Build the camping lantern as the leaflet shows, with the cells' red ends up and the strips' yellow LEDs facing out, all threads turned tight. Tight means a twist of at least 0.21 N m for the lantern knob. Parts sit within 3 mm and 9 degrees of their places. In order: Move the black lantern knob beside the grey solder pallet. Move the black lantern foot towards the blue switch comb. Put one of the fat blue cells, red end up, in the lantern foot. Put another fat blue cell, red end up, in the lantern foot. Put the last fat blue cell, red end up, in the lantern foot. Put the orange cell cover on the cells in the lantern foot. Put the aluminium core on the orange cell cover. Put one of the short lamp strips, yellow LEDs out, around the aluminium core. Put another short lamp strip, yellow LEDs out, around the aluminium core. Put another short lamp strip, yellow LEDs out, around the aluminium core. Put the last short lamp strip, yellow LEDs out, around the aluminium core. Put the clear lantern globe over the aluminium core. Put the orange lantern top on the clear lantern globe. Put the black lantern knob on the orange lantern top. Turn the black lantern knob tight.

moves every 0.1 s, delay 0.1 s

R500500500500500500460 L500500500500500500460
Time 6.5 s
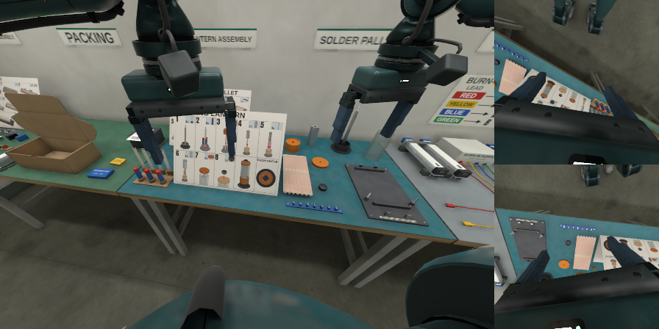C540 R563543325500600500401500484110e614492270 L481540305500600500401500483110e410496280

R504505500500506500460 L493502498500496500460
R509512499499516500460 L481505495499490500460
R516521498498529500500 L467509492498483499460
R521528497497539500500 L455513489498476499460
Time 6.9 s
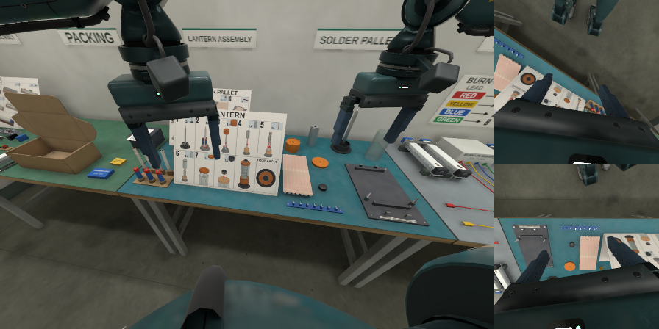C540 R565545325500600500400500494110e615493270 L477541304500600499403500477088e407497278

R525533497497546501460 L447515487498472499466e455513467
R526534497497548501460 L445515486497471499500e456515462
R526534498497548501460 L445515486497471498500e459518459
R526535498497548502468 L445516487498471498500e462522456
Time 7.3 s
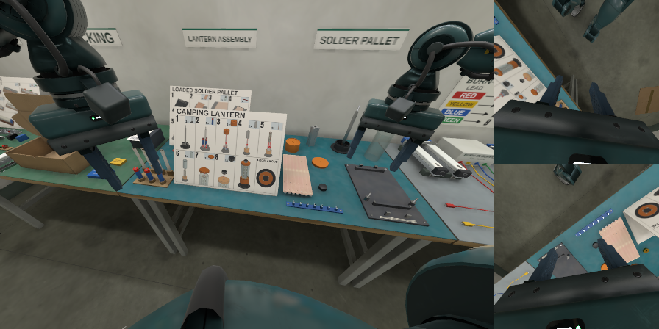C540 R575559324497600496416500555077e621500266 L456547299503600497419501442052e389502265

R526535498498548503500 L445516487498471499500
R526535498499549503500 L445516486498471499500
R526534499499549503500e512520480 L445515487498471498500
R525535499500548503500e504500480 L445516487498471498500
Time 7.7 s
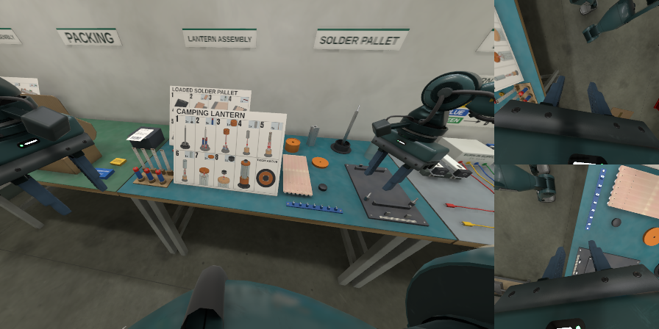C540 R586574323490599497472500596045e629513259 L433554294507600497451501413045e374514246

R526534499500547502500e499487482 L445516488499471498500
R526533499501546502500 L445516488500471498500
R523528500501539502500 L444515488500470498500
R516520500501528502500 L444515488499471498500
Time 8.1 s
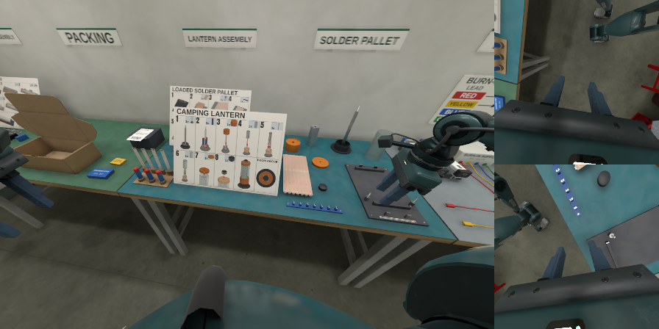C540 R598590322486599507547500588045e629511252 L406561288513599500498501400045e367527225

R510512500501517501500 L445515489500471498500
L447515490500472498500
L455512491501477499500
R500500500500500500500 L467509493500483500500
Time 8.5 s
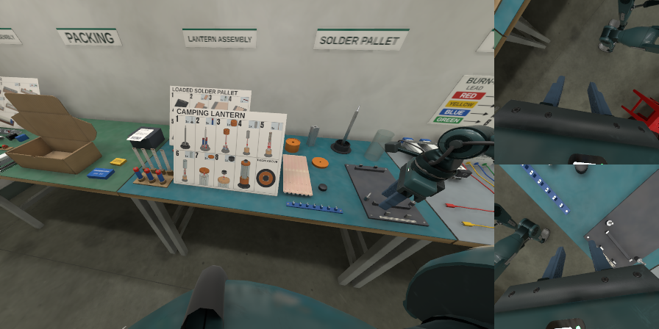C540 R601594322486598511564500577045e629509251 L386567284516599506535500406045e368538210

L482505497500491500500
L493502499500496500500
L498500500
hold
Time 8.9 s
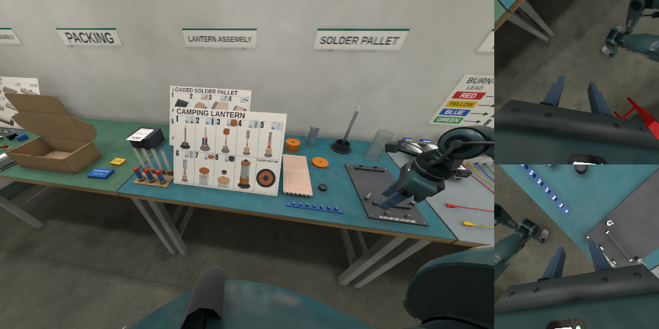C540 R601594322486598511564500577045e629509251 L377570282516598509550500414045e368540206

hold
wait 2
Re504510497
Re508520494
R500500500e508524494 Le500503501
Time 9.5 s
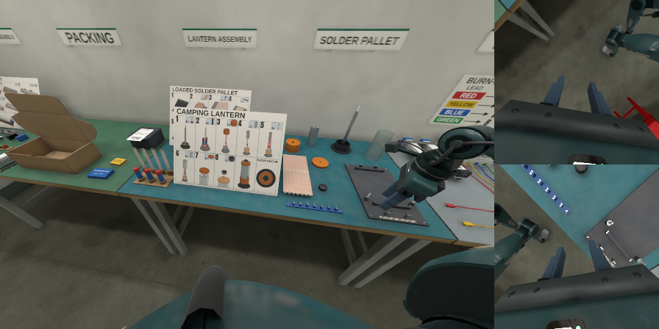C540 R601594322486598511564500577045e630510250 L376570282515598509550500413045e369540206

Re507522494
Re505520497
Re504518498
R501501499e504518496
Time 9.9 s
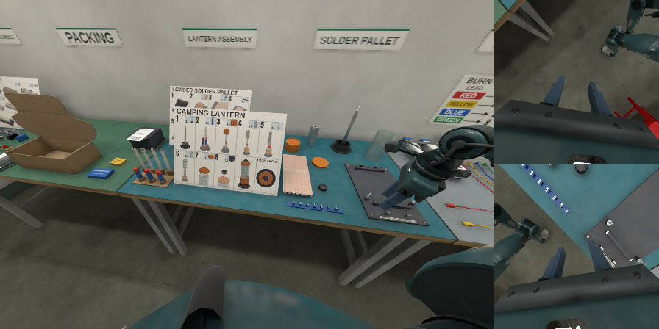C540 R601594322486598511564500577045e632519248 L376569282515598509550500413045e368541206

Re503516497
Re502514499
Re502512498
Re502513498
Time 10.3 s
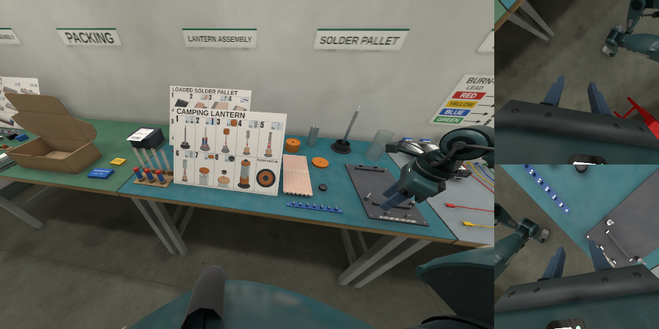C540 R601594322486598511564500577045e634526246 L376569282515598509550500413045e368541206

Re501512500
Re501511500
Re501512500
R500500500500501500500
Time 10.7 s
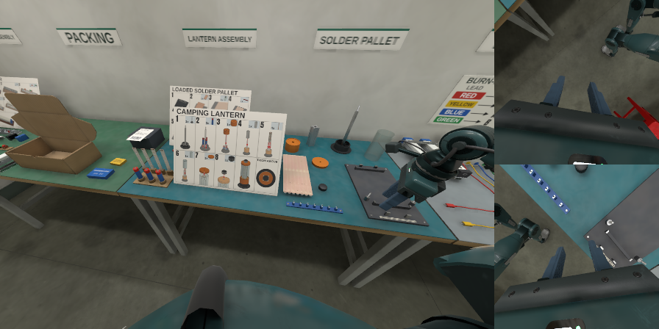C540 R601594322487598511564500577045e634531246 L376569282515598508550500413045e368541206

Re501509500
R500501499e501511500
Re501511500
Re500510500 Le501501500
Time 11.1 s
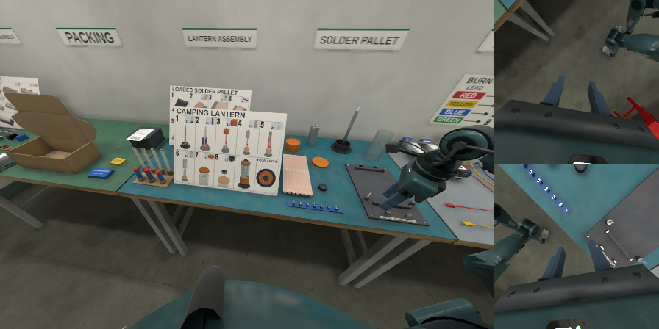C540 R601594322487599511565500576045e635535245 L376569282515598509550500413045e368541206

Re500511500 Le501500500
Re499511499
Re499510500
Re499511500
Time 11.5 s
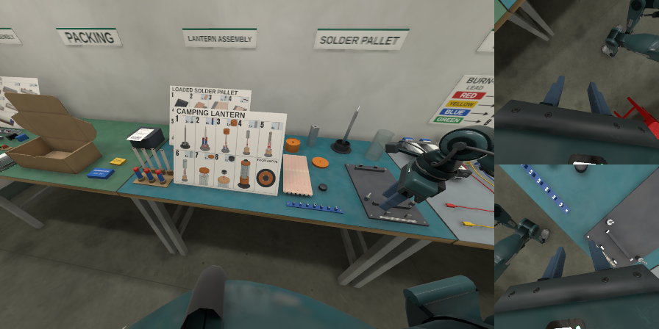C540 R601594322487599511565500576045e635540245 L376569282515598509550500413045e368541207

R499501500500500501500e499511500
Re499511500
Re499511500
Re498513502
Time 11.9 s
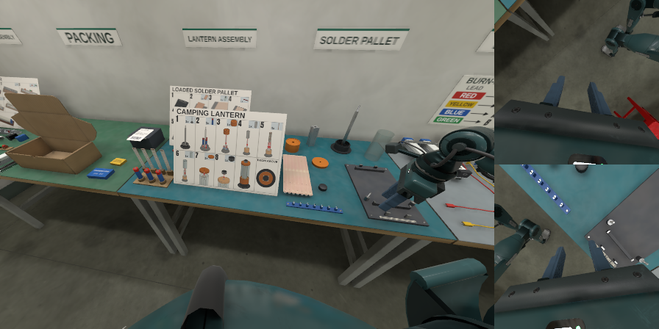C540 R601595322487598511565500576045e634544245 L376569282515598509550500413045e368541206

hold
hold
Re499504501
R500500500500499500500
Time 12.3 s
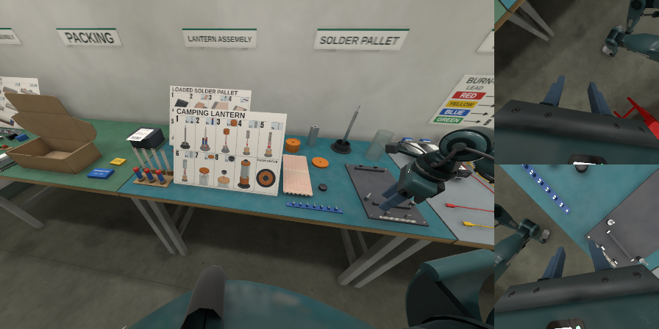C540 R601594322487598511565500576045e634548245 L376569282515598509550500413045e368541206

hold
hold
B503498496
B513494483
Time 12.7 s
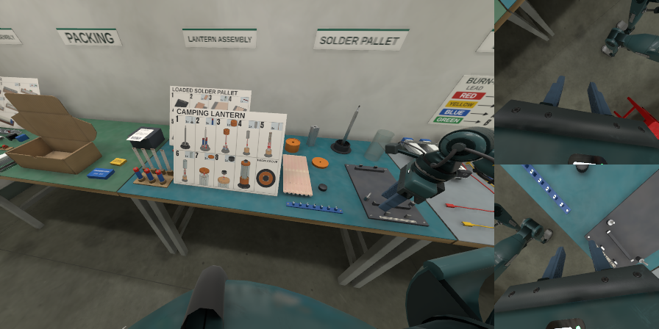C540 R601595322487598511564500577045e634549245 L376570282515598509550500413045e368541206

R500500501 B527487466
B539480450
B547475439
B550473434
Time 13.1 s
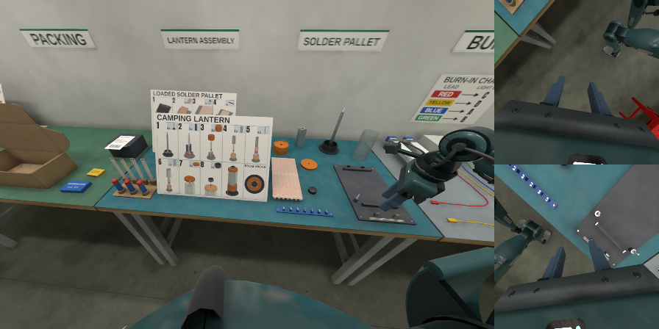C540 R601594322487598511564500577045e634549246 L377570282515598509550500413045e369541207

B550474435
B545477441
L500500500 B536482453
B523488469
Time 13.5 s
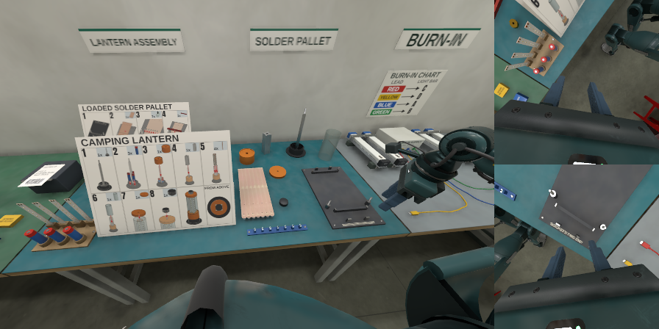C540 R601595322487598511564500577045e634549245 L376570282515599508550500413045e368541206

B509495487
hold
hold
hold
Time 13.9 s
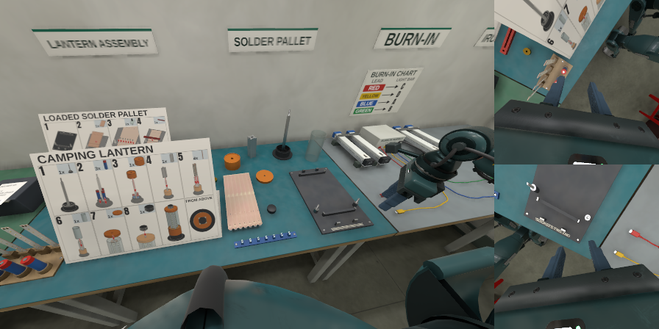C540 R601594322486598511564500577045e634549245 L376570282515599508550500413045e368541207

hold
hold
hold
R487502502499496499505
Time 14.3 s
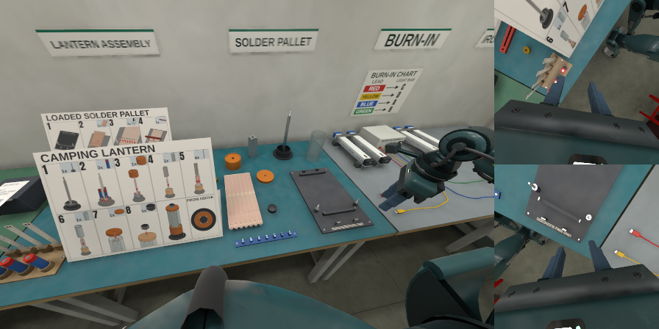C540 R601594322487598511564500577045e634549245 L376570282515598509550500413045e368541207

R471504504499491498500
R455507506499486497500
R445508507498482497500
R440510508498481497500
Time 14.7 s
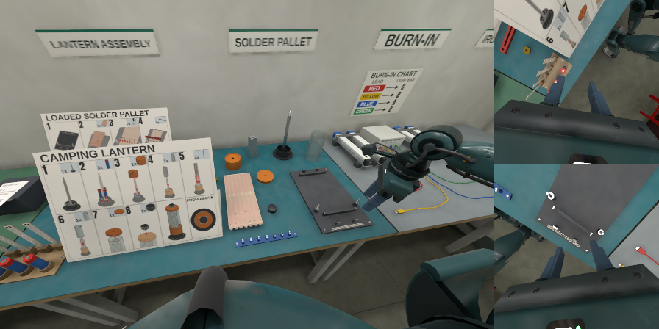C540 R587597324489599508552499586050e634542254 L376570283515598509550500413045e368541207

R438510508498480497500e479472561
R438510508499480497500e471476561
R437510508499480497500
R439508510500480497500
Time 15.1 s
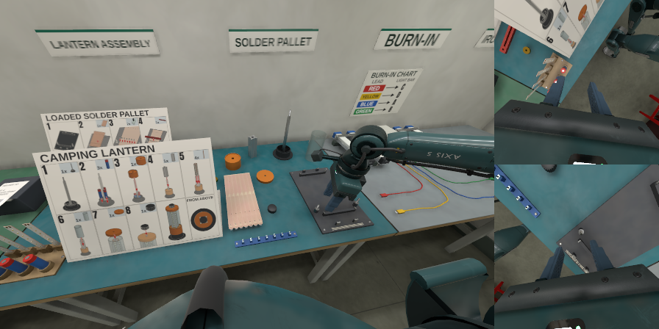C540 R561601328493600502524500597050e625529279 L376569282515598508550500413045e368541207

R438509509500480497500
R439509509500481497500
R442508509500482497500
R455506507500485498500
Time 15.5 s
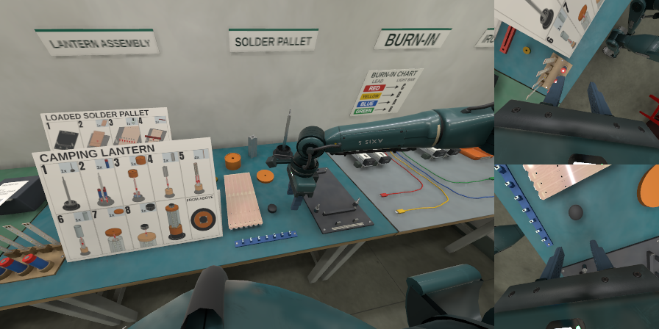C540 R535605331498600499496500600050e605524302 L376569282515598509550500413045e368541207

R469504505501490499500e470498517
R485502503501495500500
R495500502
hold
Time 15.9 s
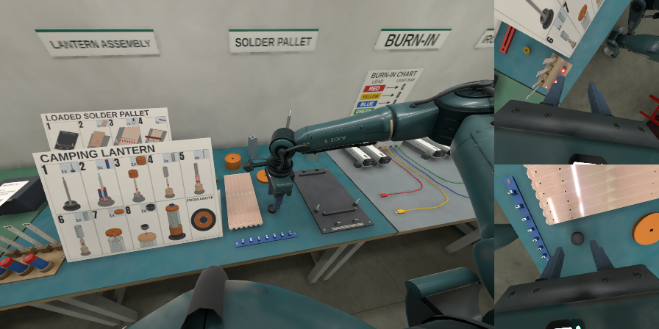C540 R524607333500600500483500599050e590524311 L376570282515598509550500413045e368541207

hold
R501510501
R501521502
R501526502
R501525501
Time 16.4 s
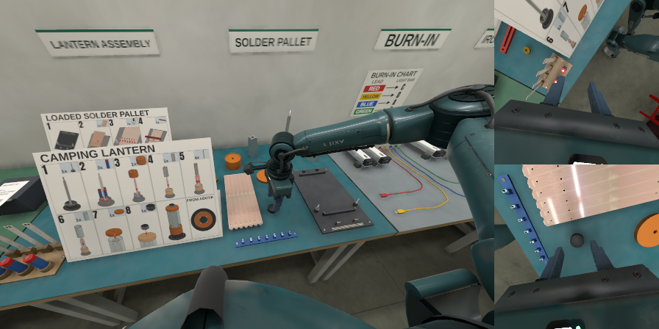C540 R524611334500600500483500599050e590526312 L376570282515598509550500413045e368541207

R500520500
R500515500
R500508500
hold
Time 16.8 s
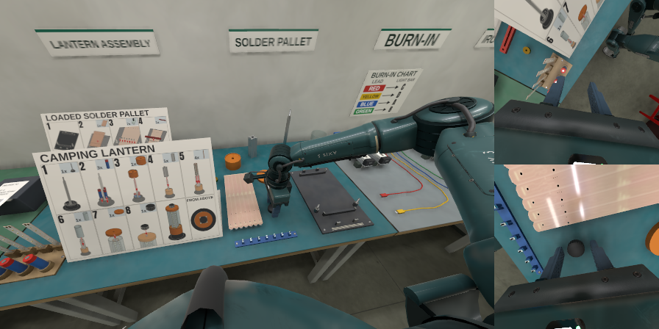C540 R524620334500600500483500599050e588531313 L376570282515598509550500413045e368541207

R500500500
hold
R500500500500500500475
hold
hold
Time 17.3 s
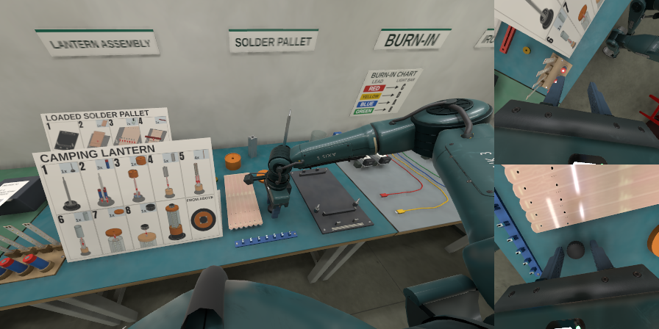C540 R524620334500600500483500599046e588531313 L376570282515598509550500413045e368541207

hold
hold
hold
R500498500500500500496
R500489500
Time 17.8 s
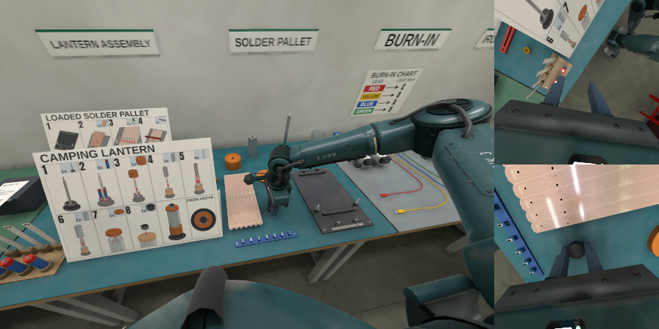C540 R524620334500600500483500599029e588531313 L376570282515598509550500413045e368541207

R503479501500501500500
R516475506500504500500
R532478511500508500500e525487485
R545487515500512500500
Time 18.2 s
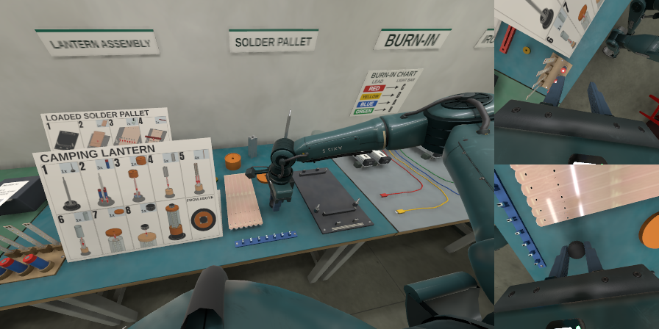C540 R527613335500600500485500599029e592528311 L376570282515598509550500413045e369541207

R553495517500514500500
R557499518499515499500
R558499519500515499500
R558499519500515500500e525504478
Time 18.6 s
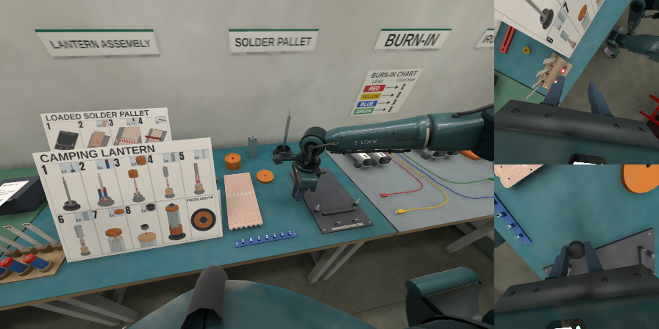C540 R545610341499600500502500600029e606527302 L376570282515598509550500413045e368541207

R558499519500515500500e521501479
R557499519500515500500
R557499520500514499500
R557500519500514499500
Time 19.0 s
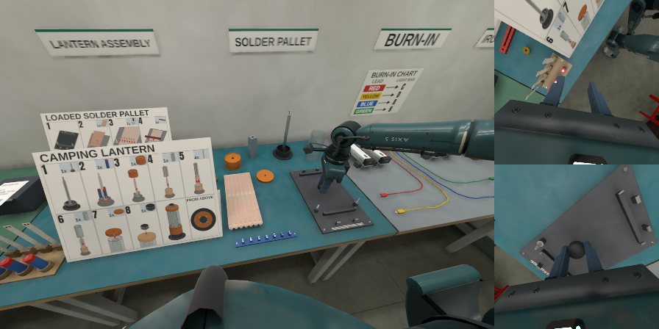C540 R573609350499600500527500596029e616528293 L376569282515598509550500413045e368541207

R557500519500515500500
R558500519501515500500
R556502519501514499500
R544511514500512499500e496504506
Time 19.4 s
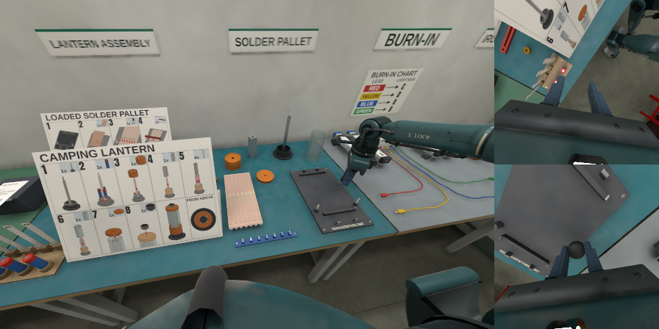C540 R597608358499600500547500588029e619531289 L376569283515598509550500413045e368541207

R529519510500508500500
R514523505
R504522502
R500516501
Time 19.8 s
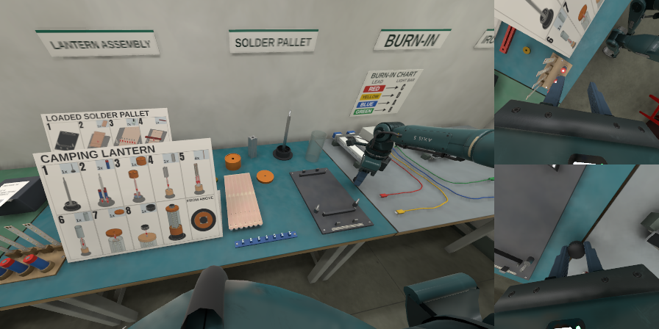C540 R611616362499600500558501582029e617534292 L376570282515598508550500413045e368541206

R499510500
R499505500
hold
hold
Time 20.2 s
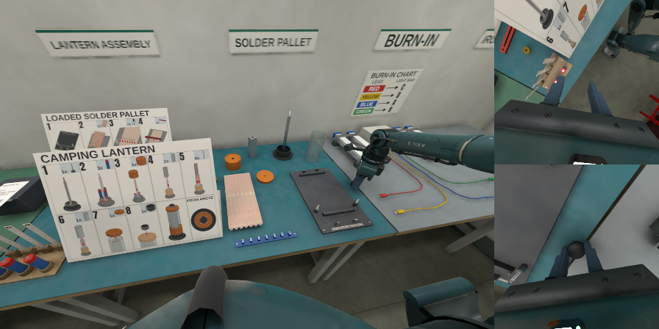C540 R611621362500600500557500582029e616536293 L376570283515598509550500413045e368541207

R500502500500501500511
hold
hold
hold
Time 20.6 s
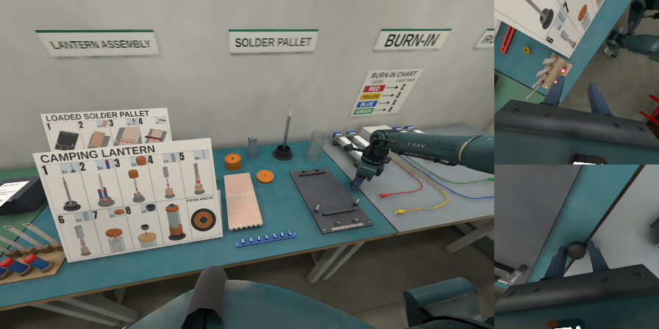C540 R611621362500600500558500581040e616536293 L376570282515598509550500413045e368541206

R500497500
R500487500
R499474500
R496463502501500501500
R491458506502503503500
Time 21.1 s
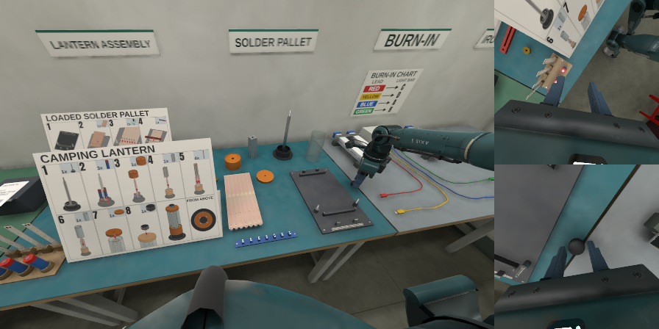C540 R611617362500600500558500581040e617534291 L376570282515598508550500413045e368541206

R473461517507509510500
R455466528513515516500
R446469534517519518500e501493497
R446468536519520517500e500493499
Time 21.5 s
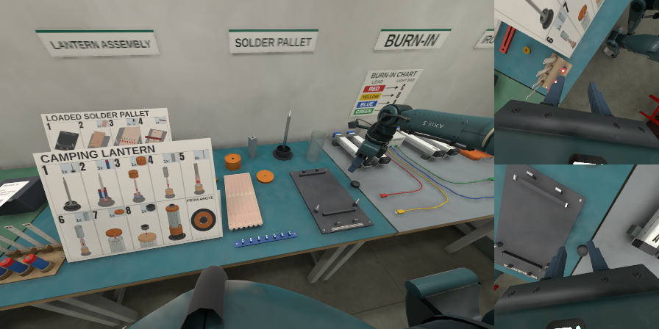C540 R600599369487598512568500574040e619531289 L376570282515598509550500413045e368541207

R447468536520519516500e499493500
R448468536521519515500e497494503
R450468536522519513500
R452468535522519511500
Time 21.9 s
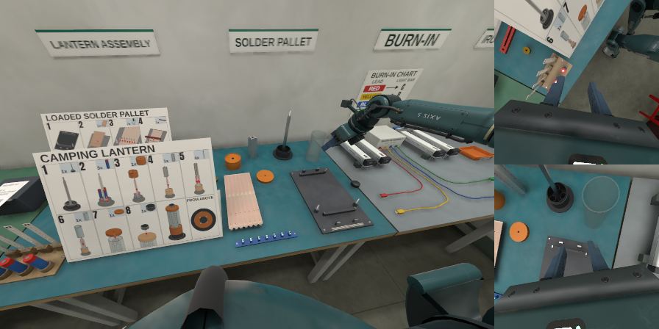C540 R578586384474585545586499551040e618527290 L376570283515598509550500413045e368541207

R455469532521518509500
R458472530521516507500
R464475526519514505500
R472481520515511504500
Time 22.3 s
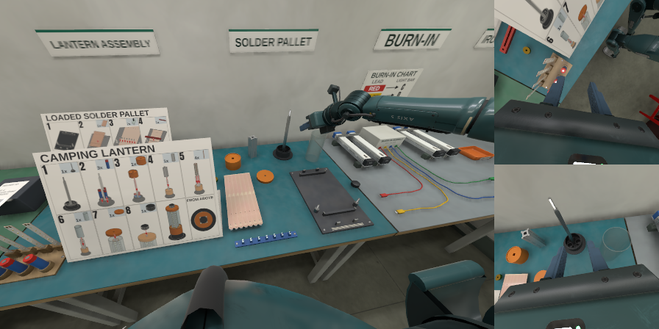C540 R559573398479563575596499528040e612523296 L376570283515598509550500413045e368541207

R483487513510507503500
R493494505
R499498501
hold
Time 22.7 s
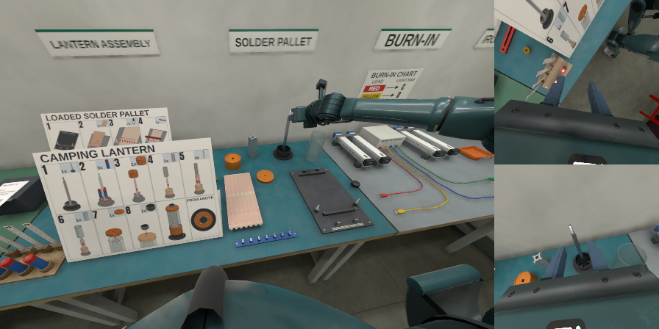C540 R550567404485550585598500517040e607524301 L376570282515598508550500413045e368541207

hold
R504501500500492500500
R506501500500483500500
R507500501500482501500
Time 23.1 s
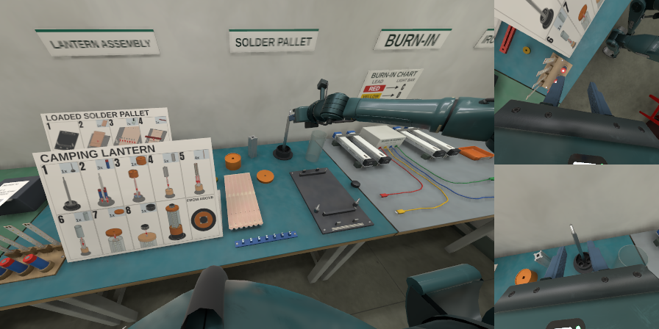C540 R551567404479551584597500525040e608524300 L376570282515598509550500413045e369541207

R504500502500486501500
R504500502501488500500
R504500502501488500500
R503501504501488500500
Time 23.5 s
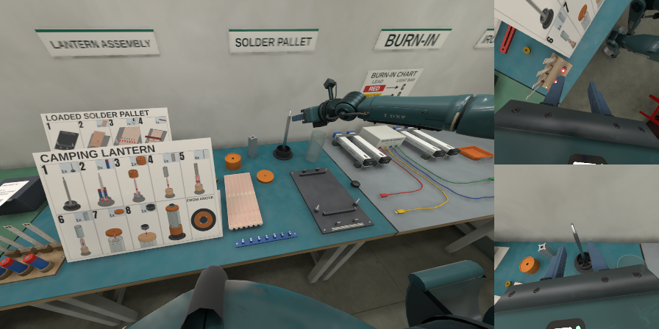C540 R553567405463550578590500543040e610522298 L376570282515598509550500413045e368541207

R495507511500492500500e496524508
R489514518500496500500e486521516
R486515520
R487513520
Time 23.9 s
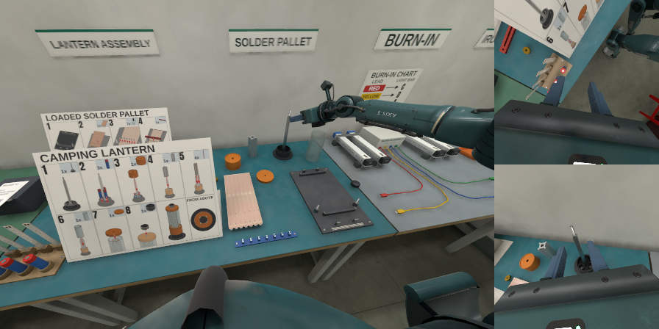C540 R551571410454550573585500553040e608530301 L376570282515598509550500413045e368541207

R489512519
R489512518
R491510514
R493508510
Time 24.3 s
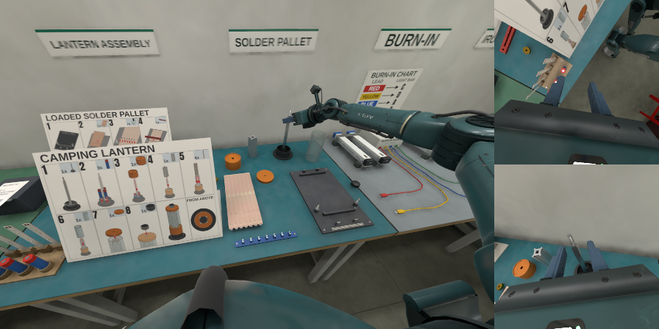C540 R546576418454550573585500553040e599535308 L376570282515598509550500413045e368541207

R497504506
R499501502
hold
hold
R500500500500500500467
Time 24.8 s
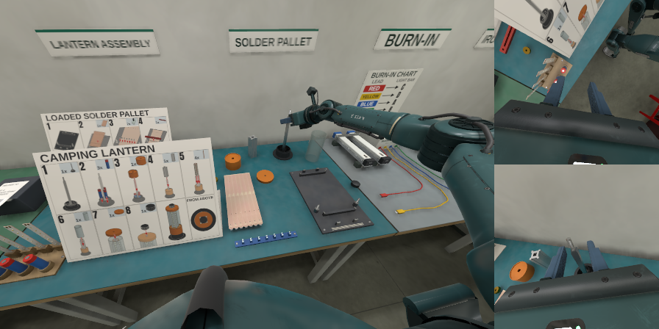C540 R544577420454550573585500553040e596538310 L376570282515598509550500413045e368541207

hold
hold
hold
hold
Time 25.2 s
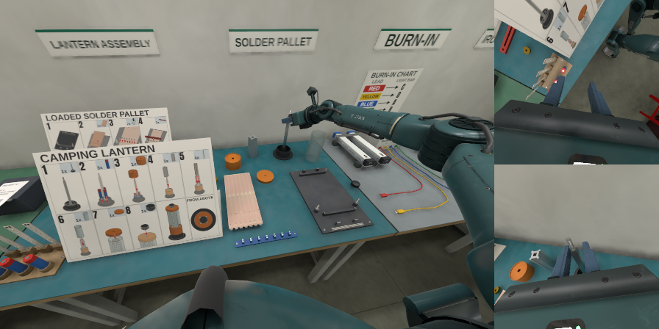C540 R544577420454550573585500553018e596538310 L376570282515598509550500413045e368541207

hold
R500497500
R500486500
R499475498500501500500
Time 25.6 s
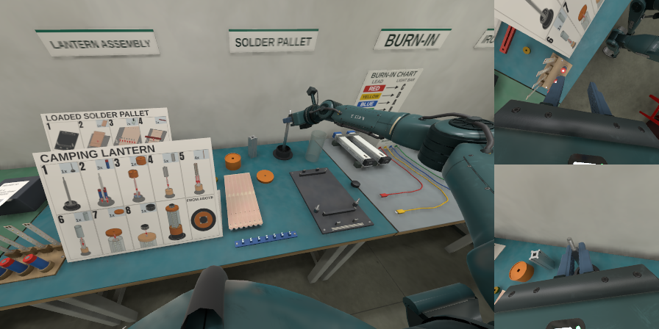C540 R544577420454550573585500553010e596537310 L376570282515598509550500413045e368541207

R495470493500504500500
R492475486500507500500
R490477483500509500500
R491479481500510501500e499459491
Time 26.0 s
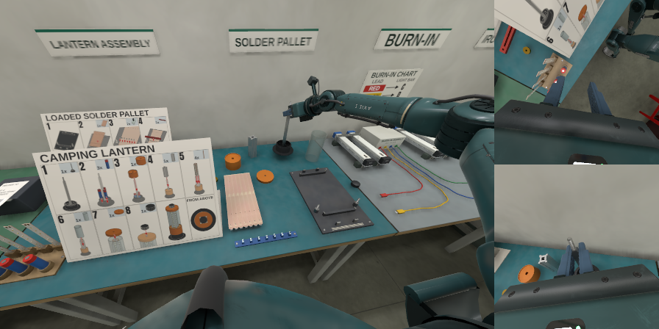C540 R543567417458550576587499549010e597527308 L376570282515598508550500413045e368541206

R490482480499510501500e501474492
R490485480499510501500e506492494
R490484481500511500500e507499495
R490483480501511500500
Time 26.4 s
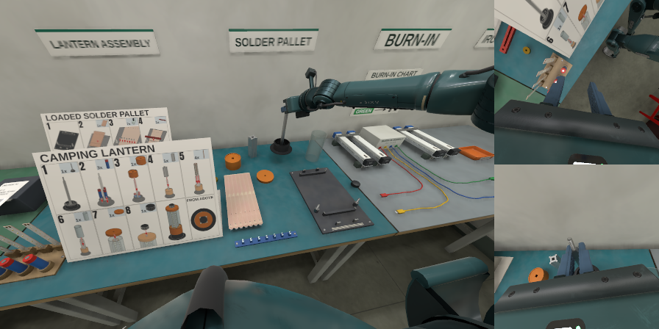C540 R539560409469551580593500536010e598515305 L376570282515598508550500413045e368541207

R485479473500514501500
R480473462500520501500
R476467454500523500500
R475466452500524500500e470469503
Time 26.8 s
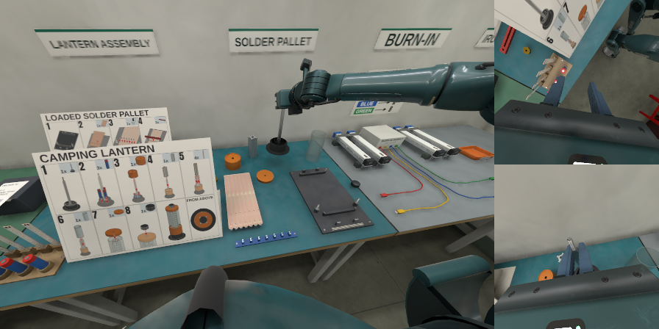C540 R532551397488551585599500514010e598512303 L376569282515598508550500413045e368541206

R475467452500524500500e461466503
R476468452500524500500e457468502
R480472458500520500500e460474501
R485480469500515500500e467478497
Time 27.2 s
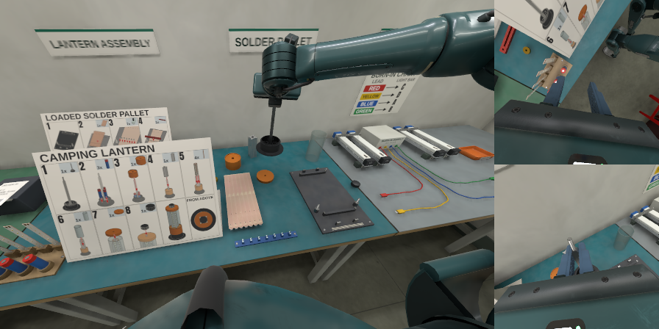C540 R522537377518550585598500480010e583498305 L376570282515598508550500413045e368541207

R491489482500509500500e478484496
R496495493500504500500e490492497
hold
hold
